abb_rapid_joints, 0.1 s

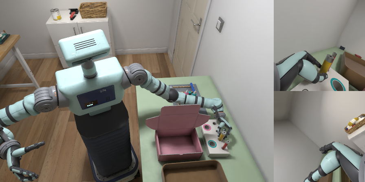R joints -1 79 32 136 85 -26 121, 414 -243 1268, 29 95 10, 96 -29 -2, 81, tips 13 -10 103, 18 89 104, 3 90 105. L joints 15 42 47 51 117 -83 14, 454 607 872, 53 -76 -39, -83 -56 -2, 9, tips 14 -22 105, 13 -50 106, 6 -38 53. Torso joints 248. Base. Camera 751 -40 1804, -65 26 -72, 39 92 -2
T_ROB_R: MoveAbsJ [-1.0,79.0,32.3,135.8,85.0,-25.8,120.5], vmax, fine, tool0;
T_ROB_R: g_MoveTo 80.6;
T_ROB_R: Set_thumb [12.6,-10.3,103.3];
T_ROB_R: Set_index [17.8,89.0,104.3];
T_ROB_R: Set_middle [3.4,89.6,105.3];
T_ROB_L: MoveAbsJ [15.0,42.4,46.9,50.9,116.8,-82.8,14.1], vmax, fine, tool0;
T_ROB_L: g_MoveTo 9.3;
T_ROB_L: Set_thumb [13.5,-22.3,104.6];
T_ROB_L: Set_index [12.9,-50.4,106.1];
T_ROB_L: Set_middle [5.7,-38.1,52.5];
Set_torso [248.2];
Set_base [0.0,0.0,0.0];

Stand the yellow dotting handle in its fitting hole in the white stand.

T_ROB_L: MoveAbsJ [15.1,42.4,46.8,50.7,116.8,-82.9,14.0], vmax, fine, tool0;
T_ROB_L: g_MoveTo 0.0;
T_ROB_L: Set_thumb [13.5,-23.3,104.1];
T_ROB_L: Set_index [13.4,-49.4,105.6];
T_ROB_L: Set_middle [5.7,-38.1,52.4];
